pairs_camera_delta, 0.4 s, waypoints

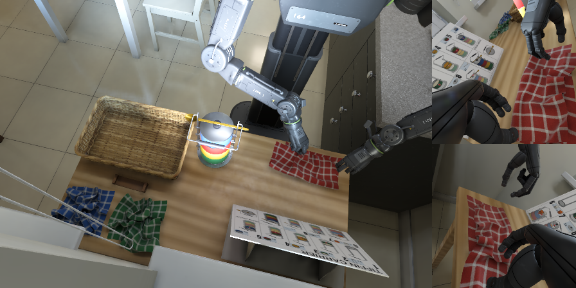R 307 5 1118, -4 41 91, 58 75 -32, 38, tips 13 14 105, 20 66 106, 6 63 105, -8 34 56, -18 33 50. L 463 77 1055, -4 42 91, 86 -44 25, 24, tips 13 -21 104, 20 -58 105, 5 -58 105, -8 -34 55, -18 -33 50. Base. Camera 1069, 4 -42 -91

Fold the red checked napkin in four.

R: position x=-16 y=-18 z=+7 rotation rx=-0.5 ry=+4.9 rz=+11.0 grip=-13 thumb thumb_x=+0 thumb_y=+6 thumb_z=+0 index index_x=+0 index_y=-7 index_z=+0 middle middle_x=+0 middle_y=-5 middle_z=+0 ring ring_x=+0 ring_y=+0 ring_z=+0 little little_x=+0 little_y=+0 little_z=+0 | L: position x=-3 y=-20 z=+43 rotation rx=+0.2 ry=-2.2 rz=-4.2 grip=+1 thumb thumb_x=+0 thumb_y=+0 thumb_z=+0 index index_x=+0 index_y=+0 index_z=+0 middle middle_x=+0 middle_y=+0 middle_z=+1 ring ring_x=+0 ring_y=+0 ring_z=-1 little little_x=-1 little_y=+0 little_z=+0 | base forward=+0 left=+0 turn_left=+0.0
